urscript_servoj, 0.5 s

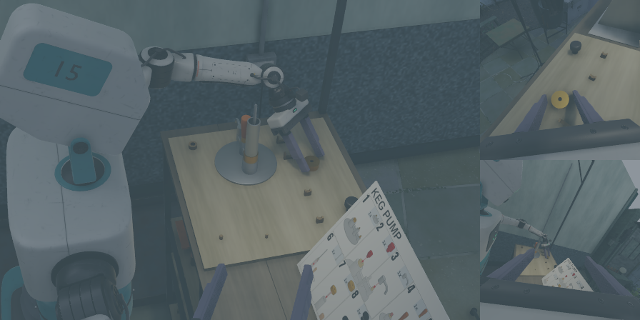R joints 15 66 54 109 -44 89 -35, 318 -332 1323, 48 86 -13, 85 -43 31, 128. L joints 80 46 -89 54 -61 55 -55, 671 310 885, 38 -47 -79, -77 -64 0, 65. Torso joints 358. Base. Camera 72 -948 2212, 21 68 -70, 97 -25 6
servoj([0.2552, 1.1474, 0.9411, 1.9005, -0.7690, 1.5505, -0.6161]) # right
rq_move(0) # right
servoj([1.3924, 0.8058, -1.5610, 0.9357, -1.0674, 0.9636, -0.9590]) # left
rq_move(125) # left
set_torso([0.358])
set_base([0.000, 0.000, 0.0000])

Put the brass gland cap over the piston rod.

servoj([1.3861, 0.7962, -1.5600, 0.9247, -1.0673, 0.9575, -0.9626]) # left
rq_move(204) # left
set_base([0.000, 0.000, -0.0001])
